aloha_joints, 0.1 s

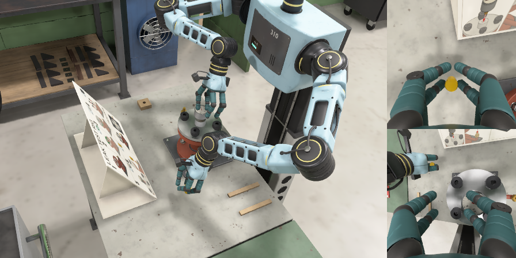R joints 76 28 -91 136 -127 85 20, 324 18 249, 32 27 -91, 2 -96 -27, 49, tips 18 -33 131, 19 33 131, -19 31 130, -19 -33 131. L joints 64 49 -101 108 -142 56 -22, 474 163 74, 40 -8 -91, -17 -98 0, 4, tips 18 12 129, 19 -8 128, -19 -18 131, -19 18 131. Torso joints 868. Base. Camera 817 791 1073, -35 -61 -71, -90 44 6
[1.115, 0.849, -1.757, 1.885, -2.477, 0.980, -0.381, 0.03, 0.018, 0.012, 0.129, 0.019, -0.008, 0.128, -0.019, -0.018, 0.131, -0.019, 0.018, 0.131, 1.331, 0.484, -1.580, 2.377, -2.209, 1.481, 0.341, 0.44, 0.018, -0.033, 0.131, 0.019, 0.033, 0.131, -0.019, 0.031, 0.130, -0.019, -0.033, 0.131, 0.868, 0.000, 0.000, 0.000]

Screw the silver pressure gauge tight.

[1.129, 0.856, -1.750, 1.901, -2.455, 0.996, -0.390, 0.03, 0.018, 0.012, 0.129, 0.019, -0.008, 0.128, -0.019, -0.008, 0.128, -0.019, 0.009, 0.127, 1.330, 0.464, -1.570, 2.280, -2.199, 1.431, 0.278, 0.44, 0.018, -0.033, 0.131, 0.019, 0.033, 0.131, -0.019, 0.035, 0.132, -0.019, -0.033, 0.131, 0.867, 0.000, 0.000, 0.000]
